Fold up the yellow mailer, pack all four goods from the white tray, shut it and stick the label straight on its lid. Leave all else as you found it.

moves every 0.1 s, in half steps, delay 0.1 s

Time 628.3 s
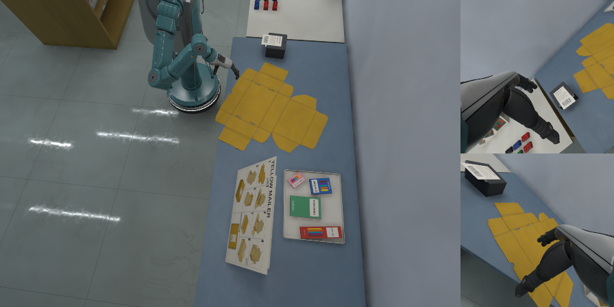C569 R487749454500600500598500482096t515488623i521606624m504606625e406743444 L523699539500600500402500518096t515512623i521394624m504394625e506664616

hold
B499498500
B498491500
B496482501
B494473501
B492465501
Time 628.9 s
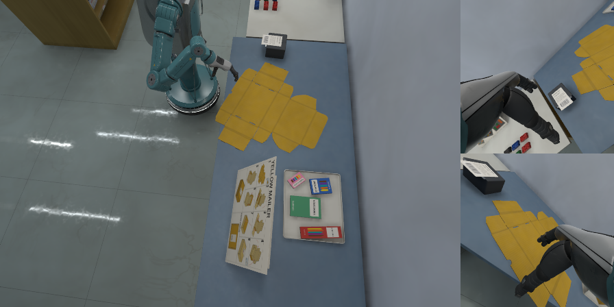C569 R485749448500600500598500482096t515488623i521606624m504606625e404742438 L520699533500600500402500517096t515512623i521394624m504394625e503664609

B491458502
B490452502
B488446502
B487441502
B486437502
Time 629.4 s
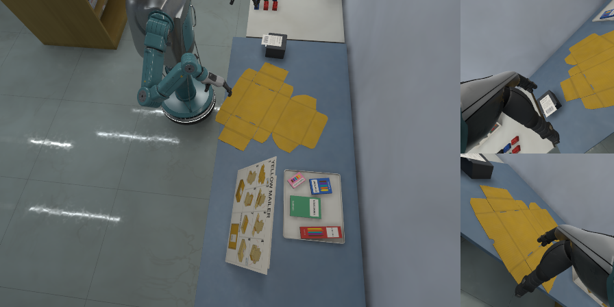C569 R475749422500600500599500483096t515488623i521606624m504606625e394742411 L509699508500600500401500517096t515512623i521394624m504394625e492664584

B486435502
B485434503
B485434503
B485434502
B486436502
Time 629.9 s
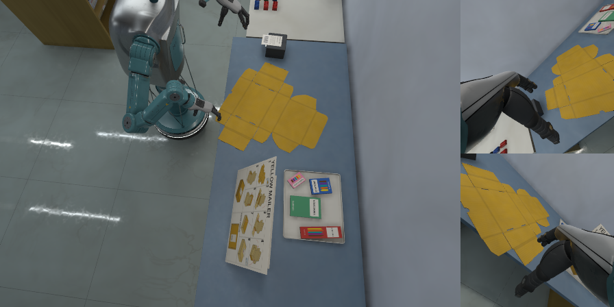C569 R463749392500600500599500484096t515488623i521606624m504606625e383743384 L497699477500600500401500516096t515512623i521394624m504394625e480664557

B487440502
B488445502
B489450502
B490456502
B492463502
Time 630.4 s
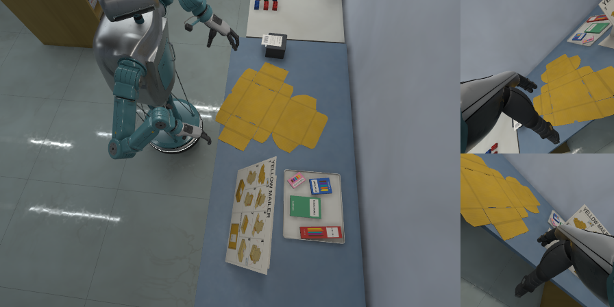C569 R451749360500600500599500485096t515488623i521606624m504606625e371743348 L484699446500600500401500515096t515512623i521394624m504394625e466664522

B494471501
B495479501
B497488500
hold
hold
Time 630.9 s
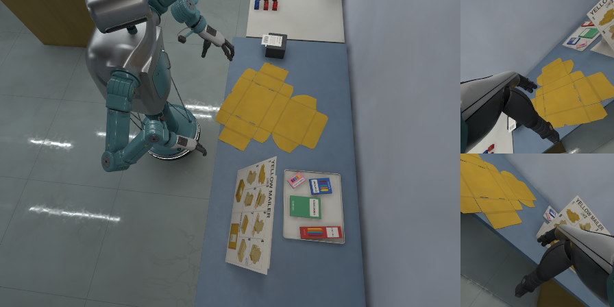C569 R448749351500600500599500485096t515488623i521606624m504606625e367743339 L481699437500600500401500515096t515512623i521394624m504394625e462664513

B500500500
E510501
E533503
E565505
E597508
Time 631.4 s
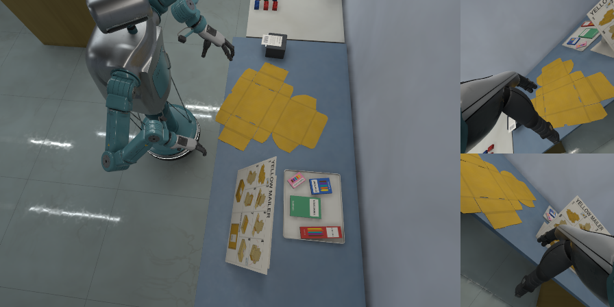C569 R448749351500600500599500485096t515488623i521606624m504606625e367743339 L481699437500600500401500515096t515512623i521394624m504394625e462664513

E623510
E640512
E645512
E638511
E620510
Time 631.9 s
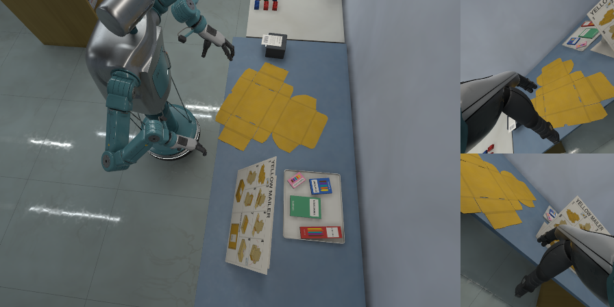C569 R448749351500600500599500485096t515488623i521606624m504606625e367743339 L481699437500600500401500515096t515512623i521394624m504394625e462664513

E593508
E558505
hold
hold
hold
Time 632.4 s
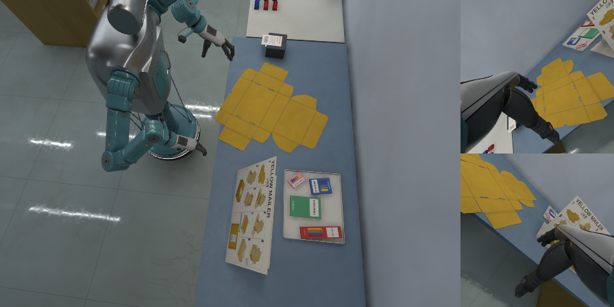C569 R448749351500600500599500485096t515488623i521606624m504606625e367743339 L481699437500600500401500515096t515512623i521394624m504394625e462664513

hold
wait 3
Lt511493502i500495498m500498500
Lt542468499i502485493m500490498
Lt559437483i504470481m500476494
Lt545415463i505471479m500462483
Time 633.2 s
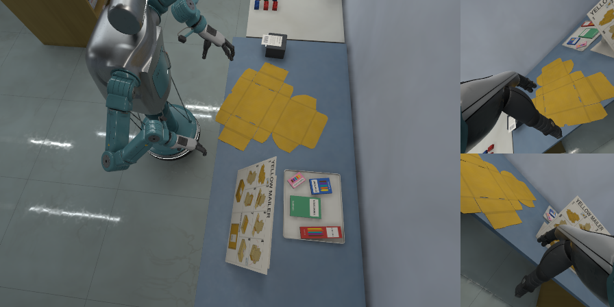C569 R448749351500600500599500485096t515488623i521606624m504606625e367743339 L481699437500600500401500515094t543495625i522384620m504387624e462664513

Lt501414453i504477479m500466480
Lt483444467i502490489m500483488
Lt481473484m500491492
Lt490492495i500497496m500496496
Lt493496499
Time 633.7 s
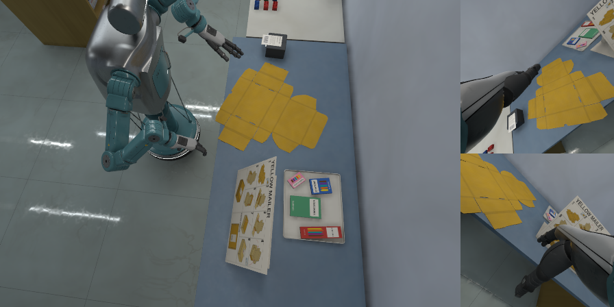C569 R448749351500600500599500485096t515488623i521606624m504606625e367743339 L481699437500600500401500515031t561399576i526360601m504348604e462664513

Rt511507502i500505498m500502500 Lm500498497
Rt543533499i502515493m500510498 Lm500497497
Rt559563483i504530481m500524494 Lt499499499
Rt545585463i505529479m500538483 Lt501500499
Rt501586453i504523479m500534480 Lm500499498
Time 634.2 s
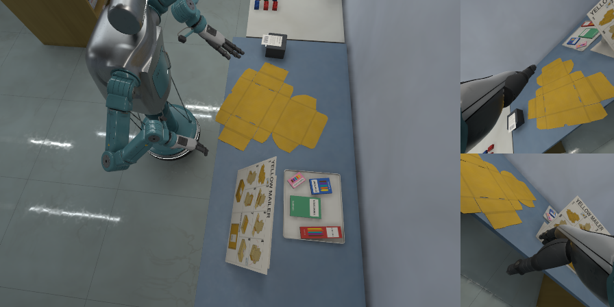C569 R448749351500600500599500485080t568531617i524628612m504624622e367743339 L481699437500600500401500515029t556396575i526359600m504346602e462664513

Rt483556467i502511489m500517488 Lt500500499m500500499
Rm500509491 Lt499500500m500501500
Rt489507497
R502500500t493504498i500501498
R516500510t495502499i500500499
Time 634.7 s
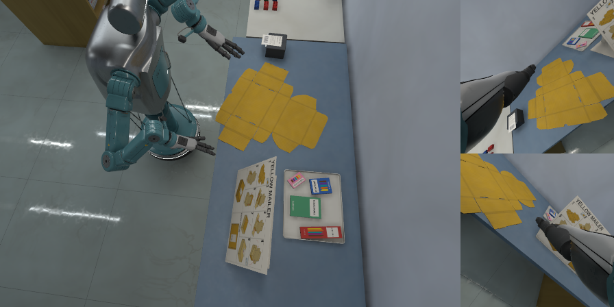C569 R448749351500600500599500485031t559602576i527643598m504653602e367742339 L481699437500600500401500515028t555396574i526359600m504347602e462664513

R537500523500502502500t498502499
R553502535500502504500
R563502542502502504500
R561502540502502504500
R547502529
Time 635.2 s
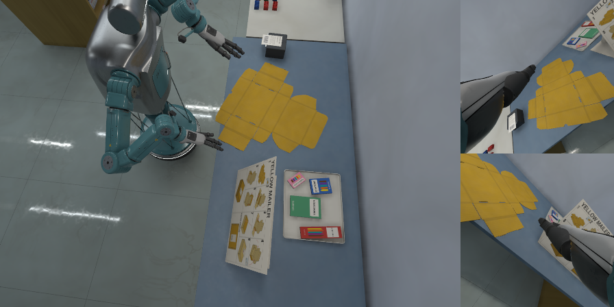C569 R460750359497600500599503484029t556604574i527643597m504653602e378723330 L481699437500600500401500515028t555396575i526359600m504347602e462664513

R539502521502502500500e550500501
R539502525502502500500e564552514
R545500529502502502500e575552520
R557502537500502504500e593546530
R571502546500502504500e607542541
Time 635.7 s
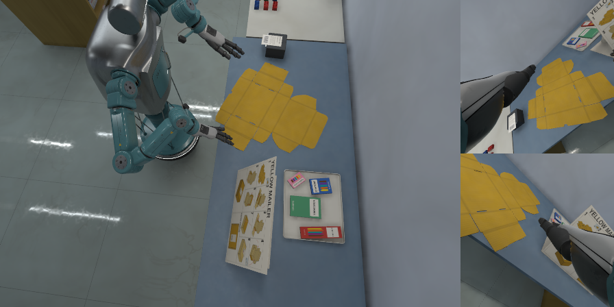C569 R469750365495600501598506482029t556604574i527643597m504653602e391728332 L481699437500600500401500515028t555396575i526359600m504347602e462664513

R579502552500502504500
R575502550500502504500
R561502540500502504500
R545500529
R524500515
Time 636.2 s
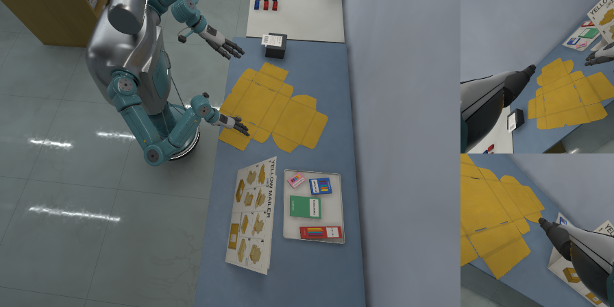C569 R488751377490599502597510480029t556604574i527643597m504653602e417735344 L481699437500600500401500515028t555396575i526359600m504347602e462664513

hold
hold
R500500500500500500500
hold
hold
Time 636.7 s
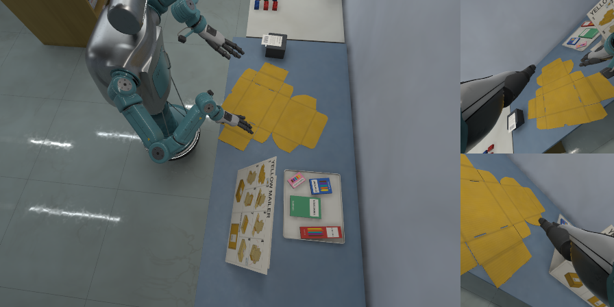C569 R491751379490599502597510480029t556604574i527643597m504653602e420736346 L481699437500600500401500515028t555396575i526359600m504347602e462664513

L502500500500502500500
L506500498498506502500e508512502
L512502498498512502500e518528506
R500500500 L520504497496516504500e524540511
L528506501494520504500e530552511
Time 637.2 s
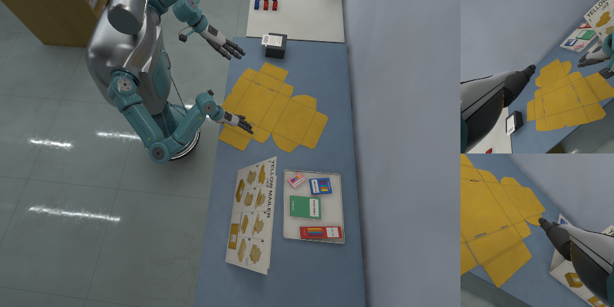C569 R491751379490599502597511480029t556604574i527643597m504653602e420736346 L482699437499600499402499521028t555396575i526359600m504347602e465668514

L538508505494524504500e534568517
Re500500500 L548512513492524502500e535578519
L563520522492522502500e533592525
L575528536492520502500e529600525
L583540552492516500500e521604533
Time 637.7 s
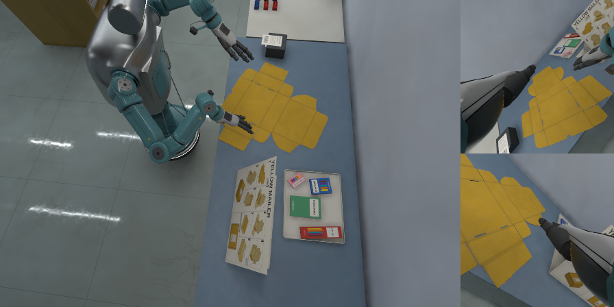C569 R491751379490599502597510480029t556604574i527643597m504653602e420736346 L493702439495600494408498539028t555396575i526359600m504347602e472685518

L590554566494512498500e513610536
L592568580i500500499e503612536
L591586594502502500500e495610534
L581594604506500500500i500500499e485602536
L569600610510498500500i501496495e479594537
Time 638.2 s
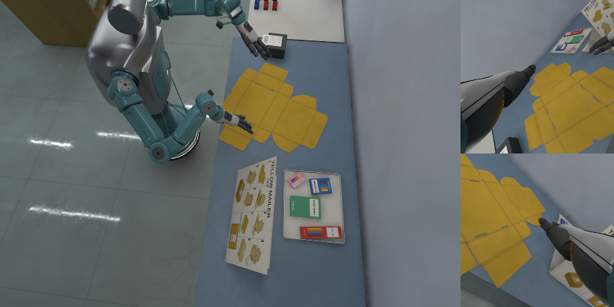C569 R491751379490599502597510480029t556604574i527643597m504653602e420736346 L519720460494599491412499547027t555396575i526361602m504347602e473719529

L555600609512496502500e475584533
L541596605514496504500e473574529
L529586595514496504500e473560527
L518572580512496502500e477546523
L510554560510496502500e480534517
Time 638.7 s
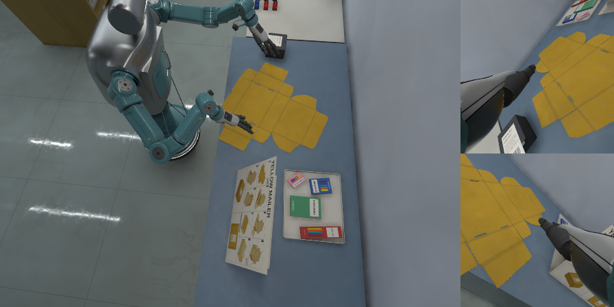C569 R491751379490599502597510480029t556604574i527643597m504653602e420736346 L530745488492600500411492544028t555396575i526360601m504347602e467737537

L505532538508498502500e488520508
L502514516
hold
hold
hold
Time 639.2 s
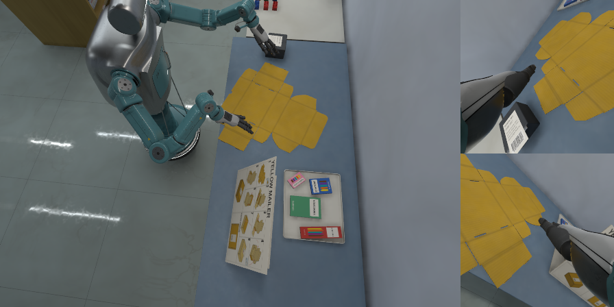C569 R491751379490599502597511480029t556604574i527643597m504653602e420736346 L531751495491599505410490543028t555396575i527359601m504347602e465739538

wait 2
R500508500e502514502 L500508500e502510498
R502524500e506538508 L500526500e504528498
R502540500500500502500e512558510 L502540498500500502500e508546498
R502540500e514560508 L502540498e510550498
R500528500500500500500e512550508 L500526500e510540498
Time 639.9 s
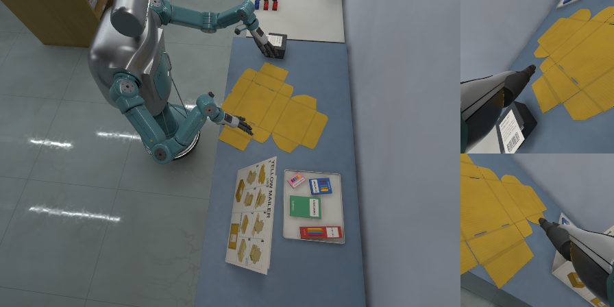C569 R491755379489599502597511480029t556604574i527643597m504653602e422743347 L531756495490599505410489543028t555396575i527359601m504347602e466745538

R498508500e506528508 L498506502500500498500
Re502510506 L498496500
hold
hold
hold
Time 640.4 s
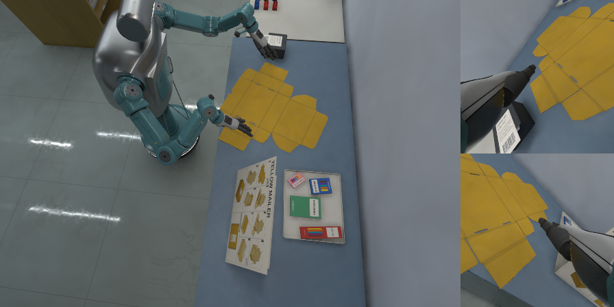C569 R491759379490599502597511480029t556604574i527643597m504653602e423749349 L531758495491599505410490543028t555396575i527359601m504347602e467750537

hold
R504516504500502500500e496498494 L516514492500498502500
R508534506500504502500e492496492 L536530483
R514552506500504504500e492506498 L553544475502496504500
R516562508502504504500 L563550468502496504500
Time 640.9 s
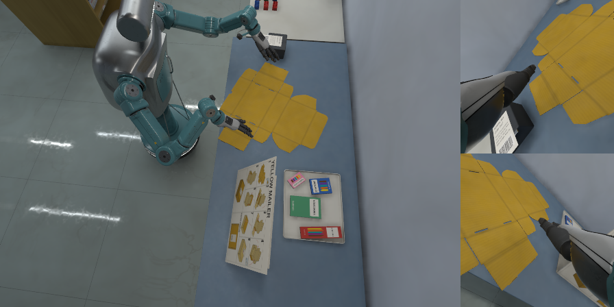C569 R492762380489599502597512478029t556604574i527643597m504653602e423749348 L535762493489599505410488542028t555396575i527359601m504347602e468749535

R516566510502506504500 L567556466502496504500
R516564510502506504500 L567554466502496502500
R510554508 L557554472500496500500
R504544504 L543552479500496500500
R500534502 L526546487
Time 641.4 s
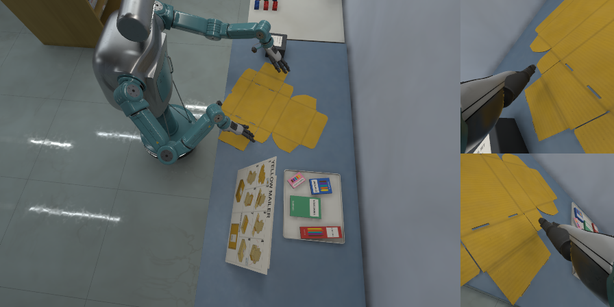C569 R496778382485599504596516475029t556604574i527643597m504653602e422754351 L551776485485599506409484539028t555396575i527359600m504347602e473741521

R498530500 L510538494
R498526500 L502536500
R498524502 L498532502
R498514512 L492520504
R497506522 L486506508m501500500
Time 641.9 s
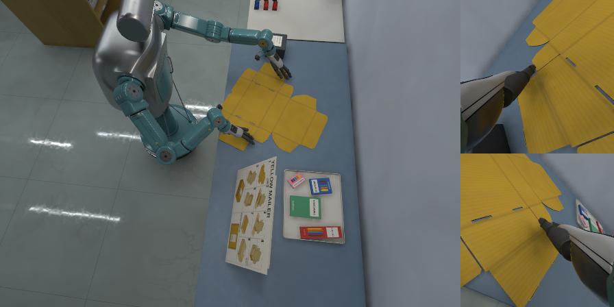C569 R495786382486599504596515475030t556604574i527643597m504654601e419758352 L554786484485599506409484538029t555396575i527359600m504346601e472742518

R497502526m501499501 L482504512m501500500
R497502526 L478502515m501500501
R495502520500494502500m501498502 L467502521m500500501
R490502514500488502500m501498503 L457502529i500497496m500501502
R488500512500486502500m502498503 L449502535m500503504
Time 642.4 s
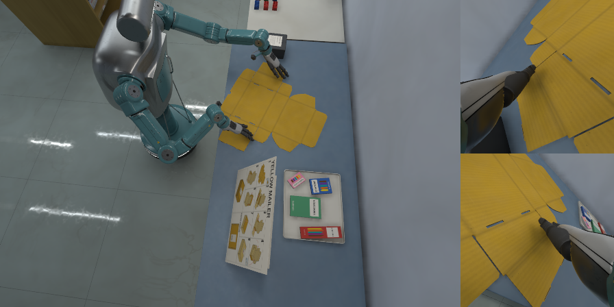C569 R494787388486599503596515477030t556604574i527643597m503655600e420759354 L547787488486599506409485538030t555396575i527359600m505344599e468751526

R486500514500484502500m502497504 L447502537i500497496
R488502514500482502500m502497503 L447502537i501498496m499502503
R488502512500482502500m503497503 L445502537i501498495
R488502512502482502500 L445502535
R490502514502482502500m503497504 L447502537i500499497m500503504
